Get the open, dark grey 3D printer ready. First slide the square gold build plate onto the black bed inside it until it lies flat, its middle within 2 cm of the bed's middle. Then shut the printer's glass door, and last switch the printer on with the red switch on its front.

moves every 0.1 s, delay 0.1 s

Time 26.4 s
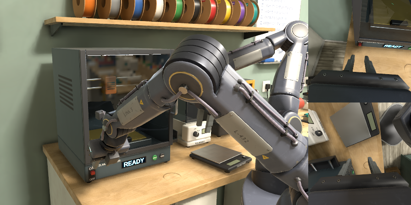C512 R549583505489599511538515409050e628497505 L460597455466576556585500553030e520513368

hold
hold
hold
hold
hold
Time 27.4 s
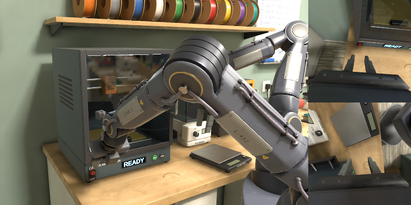C512 R549583505489599511538515409050e628497505 L460597455466576556585500553030e520513368

done
